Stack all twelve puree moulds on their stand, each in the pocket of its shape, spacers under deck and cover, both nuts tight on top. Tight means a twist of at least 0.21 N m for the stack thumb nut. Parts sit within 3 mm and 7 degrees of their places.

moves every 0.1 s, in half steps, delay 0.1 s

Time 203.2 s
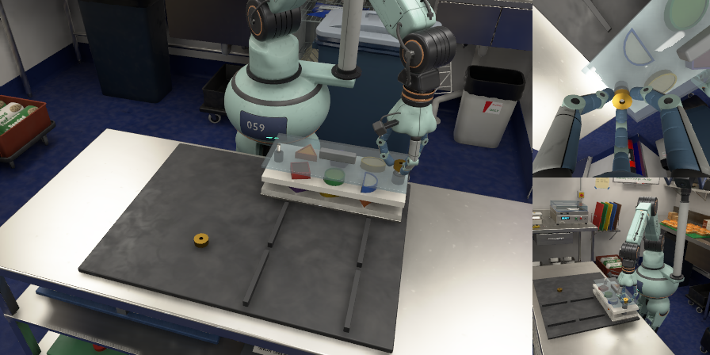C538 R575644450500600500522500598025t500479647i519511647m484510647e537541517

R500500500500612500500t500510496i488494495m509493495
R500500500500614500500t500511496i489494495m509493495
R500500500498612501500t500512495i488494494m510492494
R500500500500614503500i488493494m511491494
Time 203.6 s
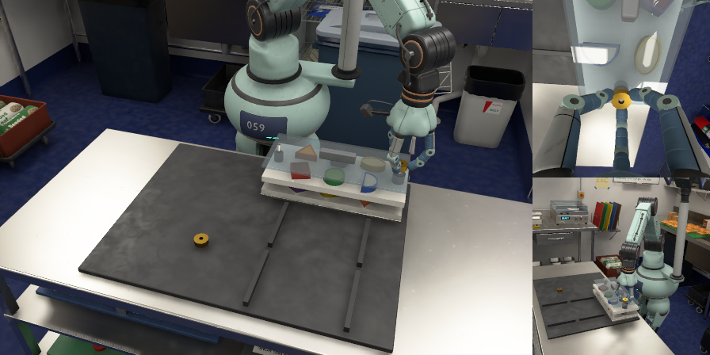C538 R575644450500600500582500558024t500480647i518511646m485510646e537541517

R501500502500616500500
R501500502500614500500
R501500502500614500500m510491494
R501500502500614500500
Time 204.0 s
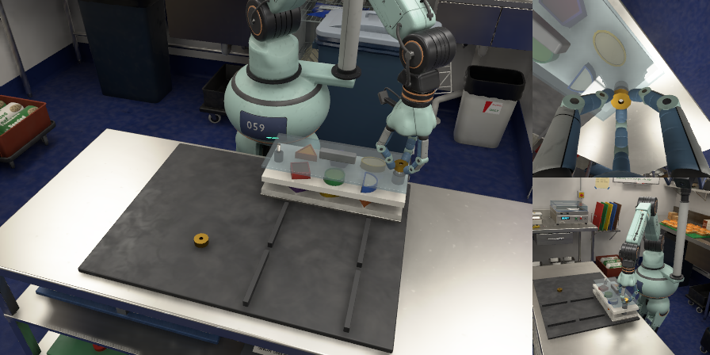C538 R575644450500600500594500465023t500480647i517510646m484509646e537541517

R501500502500616500500
R501500502500614500500
R502500503500616500500
R504500502498614501500i491492495m512491493
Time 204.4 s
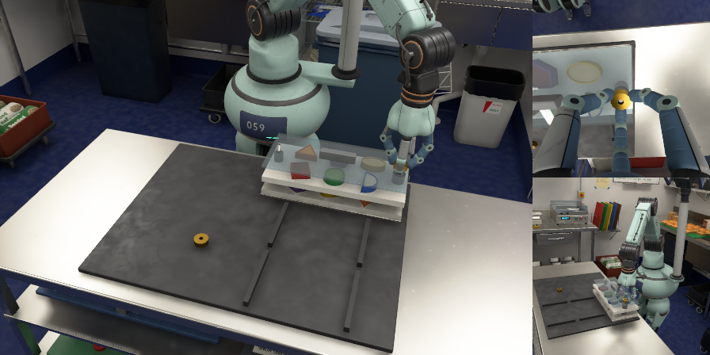C538 R575644450500600500545500411023t500480647i516511646m483509646e537541517

R504500502498614501500
R503500500500614500500
R503500500499616498500
R504500502497614500500
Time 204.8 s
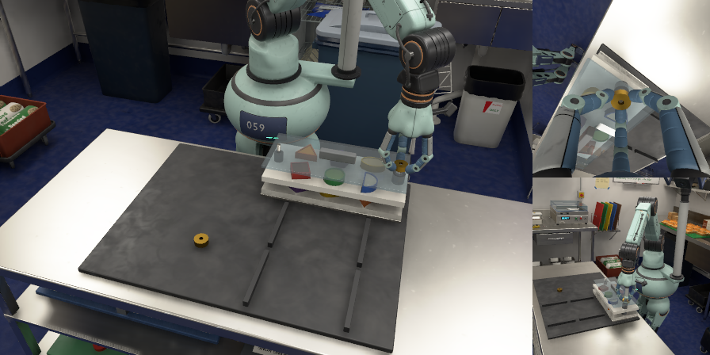C538 R575644450500600500452500412023t500480647i516511646m483509646e537541517

R504500502498612501500
R504500499500614500500i492490495
R504500499500614500500
R504500499498614501500
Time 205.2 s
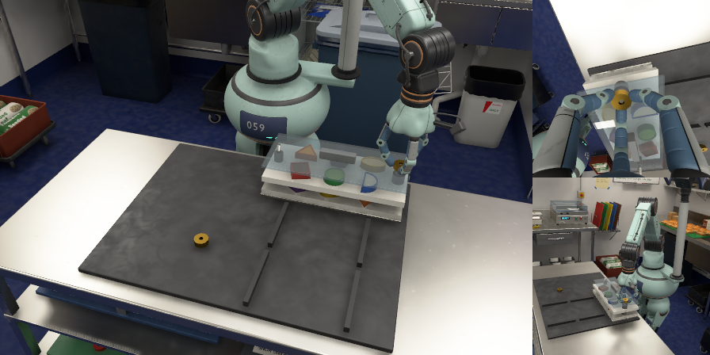C538 R575644450500600500405500468023t500481647i517511646m483510646e537541517

R504500499498614501500
R503500498497612500500
R503500498497614500500
R503500498500608500500
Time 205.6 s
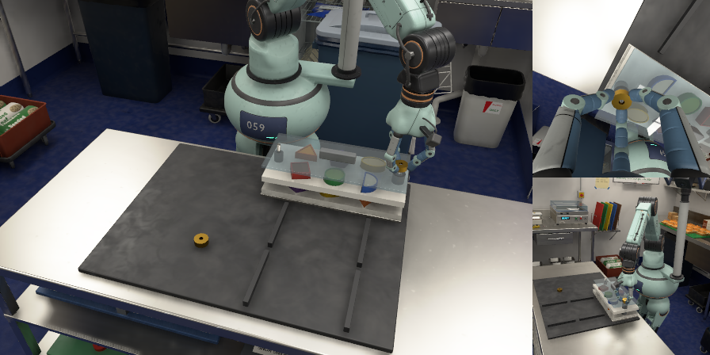C538 R575644450500600500419500559023t500481646i518511646m484510646e537541517

R503500498500566500500
Rt500512494m510489493
hold
R502500499500500500500
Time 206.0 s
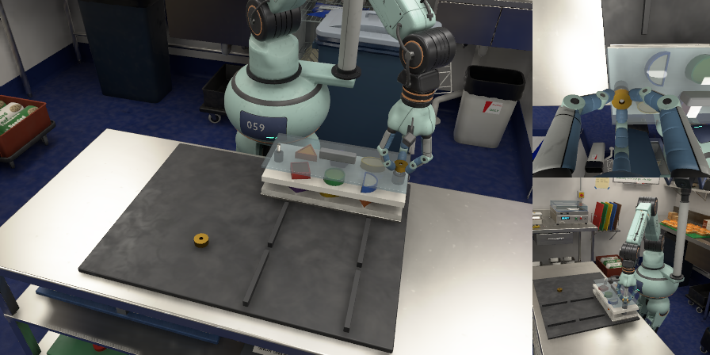C538 R575645450500600500432500574023t500481646i518511646m484510646e537541517

Rt500511495
hold
Rt500508496i492493496m508492495
Rt500503499i497498499m502497499
R500498497500494500500t500499500i501501500m499501500
R500498497500476500500t500497500i503501500m497501500
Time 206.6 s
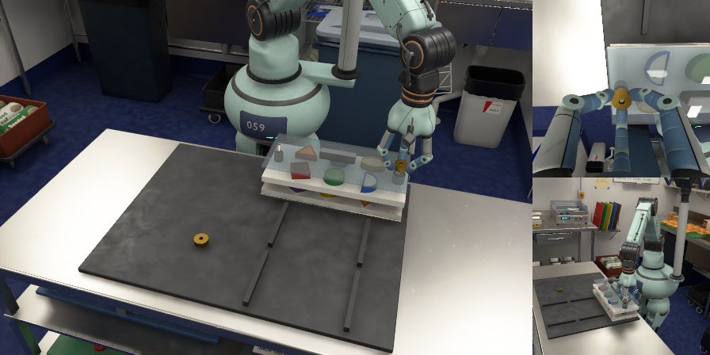C538 R575644450500600500432500574025t500480646i518511646m484510646e537541517

R502500499500454500500
R502500499499422498500
R500500500500400497500
R498500501502388499500i499500500
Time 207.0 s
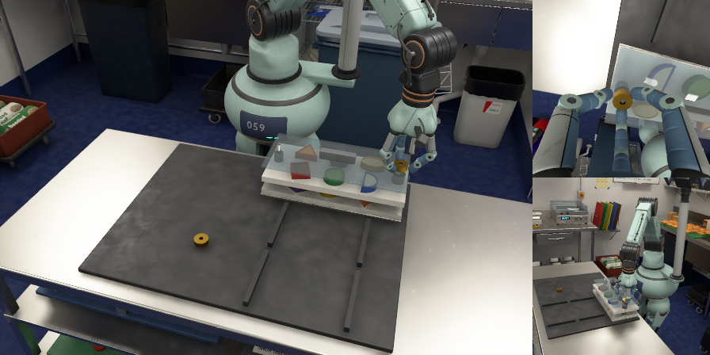C538 R575644450500600500407500537030t500477646i521512646m481511646e537541517

R500500500500386500500
R500500500500384500500m501501500
R500500500500388500500m502501500
R499500498502386499500
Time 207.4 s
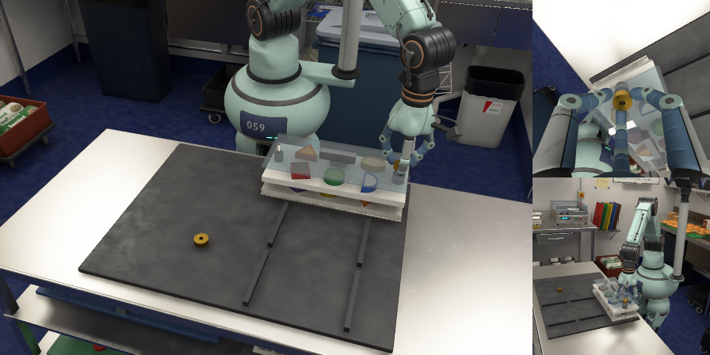C538 R575644450500600500416500446030t500477646i520512646m480512646e537541517

R499500498502386499500m502500499
R500500500500384500500
R500500500500386500500
R502500499502386499500
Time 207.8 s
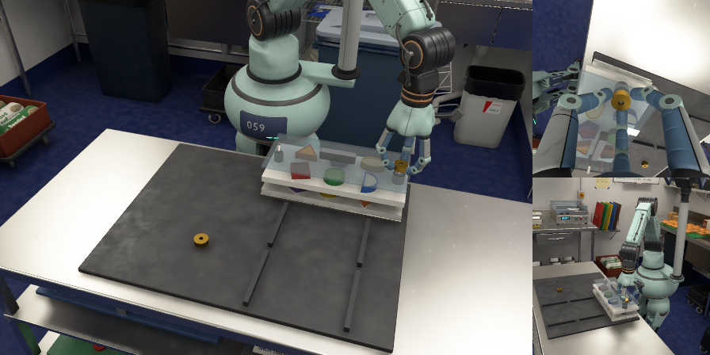C538 R575644450500600500475500403030t500477646i520512646m481512646e537541517

R502500499502386499500
R500502500500388500500
R500500500500386500500
R501500502500386500500t500501500m502500500
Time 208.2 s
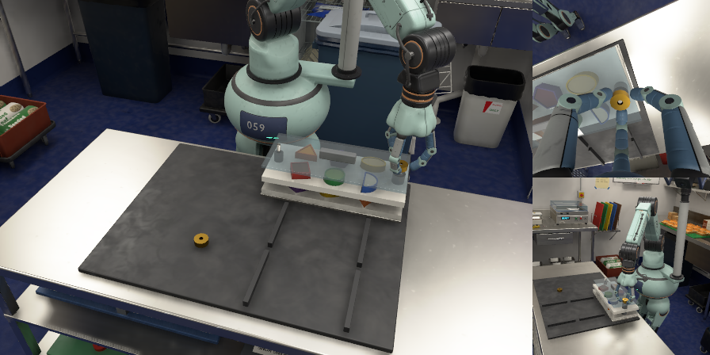C538 R575644450500600500556500417030t500477646i520512646m481512646e537541517

R500500500500384500500m501500500
R500500500502384499500
R500500500502386499500
R500500500500386500500
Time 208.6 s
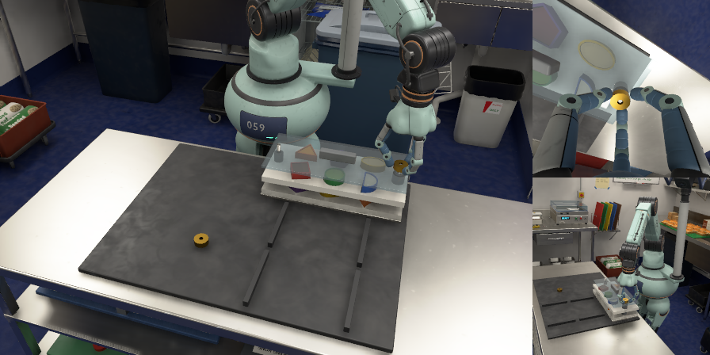C538 R575644450500600500599500489030t500477647i520512646m482512646e537541517

R500500500500386500500
R500500500500386500500
R502500499500384500500t500501499
R500500500500384500500m499500500
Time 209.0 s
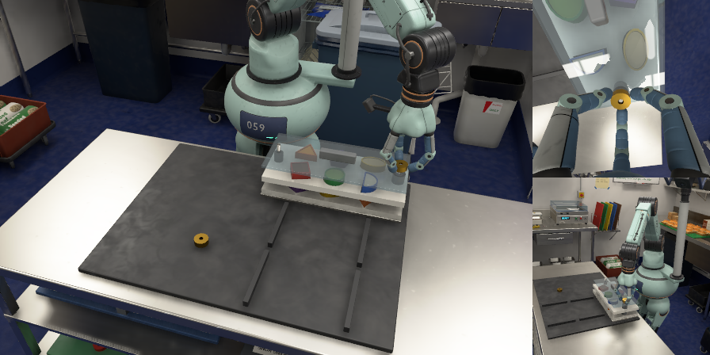C538 R575644450500600500574500568029t500477647i520512646m482512646e537541517

R500500500502386499500t500499500
R500500500502386499500
R500500500500394500500
R500500500500434500500m499500500
